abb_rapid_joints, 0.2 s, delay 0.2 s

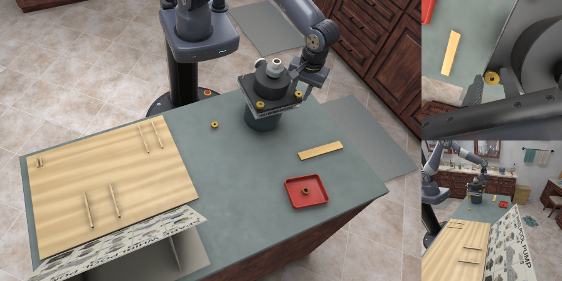R joints -21 46 64 0 70 69, 571 199 1036, 0 0 -100, -74 -67 0, 34. Torso joints 570. Base. Camera 1114 -317 1782, -51 21 -83, 33 94 3
MoveAbsJ [-21.2,45.8,63.6,0.0,70.4,69.3], vmax, fine, tool0;
g_MoveTo 34.1;
Set_torso [569.9];
Set_base [0.0,0.0,0.0];

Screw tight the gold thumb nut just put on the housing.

MoveAbsJ [-21.2,45.8,63.7,-0.1,70.4,13.7], vmax, fine, tool0;
Set_base [0.1,-0.1,0.0];
